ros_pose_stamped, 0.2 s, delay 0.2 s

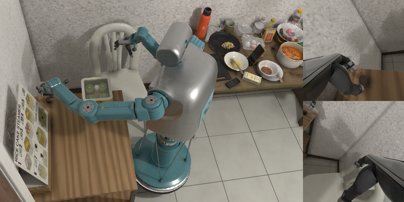R 480 -201 132, 0 0 -100, 100 0 0, 96, tips 15 -12 123, 21 106 124, 4 106 125. L 701 286 68, -1 0 -100, -99 11 1, 51, tips 15 -13 124, 24 -79 126, 6 -80 126. Base. Camera -186 1049 1624, 18 -55 -81, -88 -46 12
right_pose: {position: {x: 0.4799, y: -0.2006, z: 0.1324}, orientation: {x: 0.707, y: 0.707, z: 0.000, w: 0.000}}
right_gripper: {position: 0.0960}
right_thumb: {thumb_x: 0.0150, thumb_y: -0.0120, thumb_z: 0.1231}
right_index: {index_x: 0.0212, index_y: 0.1056, index_z: 0.1243}
right_middle: {middle_x: 0.0040, middle_y: 0.1063, middle_z: 0.1253}
left_pose: {position: {x: 0.7015, y: 0.2864, z: 0.0684}, orientation: {x: 0.665, y: -0.746, z: -0.002, w: 0.002}}
left_gripper: {position: 0.0509}
left_thumb: {thumb_x: 0.0148, thumb_y: -0.0134, thumb_z: 0.1243}
left_index: {index_x: 0.0237, index_y: -0.0792, index_z: 0.1258}
left_middle: {middle_x: 0.0061, middle_y: -0.0795, middle_z: 0.1256}
base: {forward: 0.0000, left: 0.0000, turn_left: 0.000}

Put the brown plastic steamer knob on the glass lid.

right_pose: {position: {x: 0.4797, y: -0.2006, z: 0.1323}, orientation: {x: 0.707, y: 0.707, z: 0.000, w: 0.000}}
left_pose: {position: {x: 0.7006, y: 0.2851, z: 0.0463}, orientation: {x: 0.665, y: -0.747, z: -0.001, w: 0.002}}
left_gripper: {position: 0.0402}
left_thumb: {thumb_x: 0.0148, thumb_y: -0.0194, thumb_z: 0.1243}
left_index: {index_x: 0.0237, index_y: -0.0742, index_z: 0.1258}
left_middle: {middle_x: 0.0061, middle_y: -0.0745, middle_z: 0.1256}
base: {forward: 0.0000, left: -0.0001, turn_left: 0.000}
